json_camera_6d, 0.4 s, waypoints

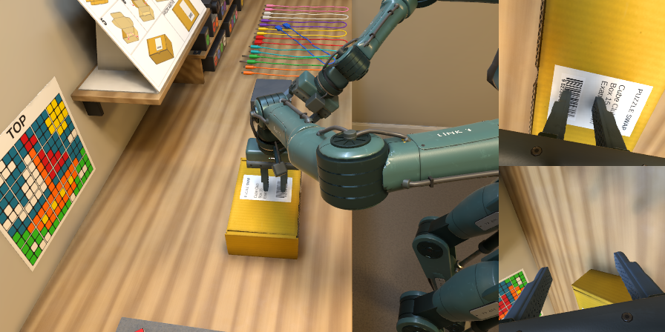R 98 -121 1051, -62 50 60, 77 51 37, 79. L 57 43 943, 6 72 70, -99 -4 13, 28. Base. Camera 1553, -6 -72 -69
{"right": {"position": [0.098, -0.121, 1.051], "rotation": [0.123, -0.694, 0.710, 0.775, 0.514, 0.368], "gripper": 0.079}, "left": {"position": [0.057, 0.043, 0.943], "rotation": [-0.126, 0.698, -0.705, -0.990, -0.044, 0.134], "gripper": 0.028}, "base": [0.000, 0.000, 0.000]}

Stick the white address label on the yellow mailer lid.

{"right": {"position": [0.094, -0.133, 1.063], "rotation": [0.124, -0.694, 0.710, 0.793, 0.499, 0.349], "gripper": 0.088}, "left": {"position": [0.047, 0.025, 0.881], "rotation": [-0.128, 0.698, -0.705, -0.989, -0.038, 0.141], "gripper": 0.068}, "base": [0.000, 0.000, 0.000]}
